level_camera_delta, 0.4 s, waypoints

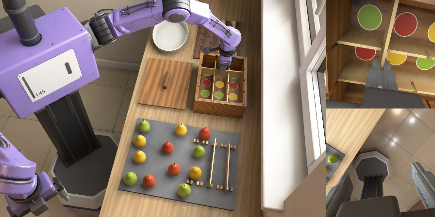R -301 806 245, 0 100 0, -80 0 -60, 94. L 261 1134 969, 0 100 0, -16 0 -99, 3. Base. Camera 1205, -1 83 56, 100 1 0

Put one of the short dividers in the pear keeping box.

R500500500 L500513500500500500497 B500500500
